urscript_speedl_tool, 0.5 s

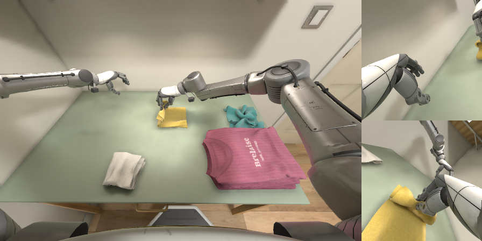R -102 485 521, -34 94 1, -94 -34 2, 0, tips 17 40 134, 26 54 136, 3 56 137, -11 52 131. L -345 439 638, 23 91 33, -52 41 -75, 62, tips 12 -12 134, 25 -90 136, 6 -90 135, -11 -90 131. Base. Head 0 49. Camera 1326, 0 76 66, 100 0 0

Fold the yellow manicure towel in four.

speedl(in_tool([-0.001, -0.093, -0.016, -0.28, 0.01, 0.01]), a=5) # right
rq_move(255) # right
set_thumb([0.000, 0.003, -0.001]) # right
set_index([-0.002, -0.002, 0.000]) # right
set_middle([0.001, -0.002, -0.001]) # right
set_ring([0.000, 0.000, 0.000]) # right
speedl(in_tool([0.001, 0.000, 0.000, 0.00, 0.00, 0.00]), a=5) # left
rq_move(103) # left
set_thumb([0.000, 0.000, 0.000]) # left
set_index([0.000, 0.000, 0.000]) # left
set_middle([0.000, 0.000, 0.000]) # left
set_ring([0.000, 0.000, 0.000]) # left
set_base([0.000, 0.000, 0.000])
set_head([0.00, 0.00])
